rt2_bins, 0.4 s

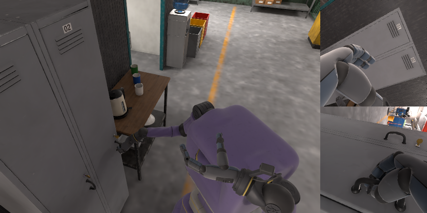R 502 -495 894, 57 -61 -56, 73 69 0, 0, tips 17 38 104, 26 45 106, 7 45 106. L 372 110 1593, -15 -97 17, -95 19 26, 83, tips 17 11 104, 26 -92 107, 7 -92 107. Camera 618 353 2018, -33 -67 -67, -90 43 2

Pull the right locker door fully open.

0 119 143 131 128 127 122 255 128 129 127 128 128 127 128 128 128 128 128 128 128 128 128 0 128 128 128 128 128 128 128 128 128
